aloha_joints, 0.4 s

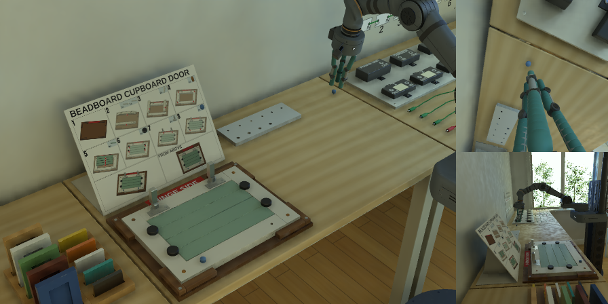R joints 26 -25 51 60 -19 70 5, 723 -79 850, 16 0 -99, -42 -90 -7, 22. Torso joints 665. Base. Camera -554 1390 1906, 64 -50 -58, -61 -79 0
[0.461, -0.441, 0.894, 1.055, -0.329, 1.214, 0.086, 0.17, 0.665, 0.000, 0.000, 0.000]

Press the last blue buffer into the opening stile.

[0.441, -0.384, 0.983, 0.964, -0.316, 1.186, 0.135, 0.17, 0.665, 0.000, 0.000, 0.000]
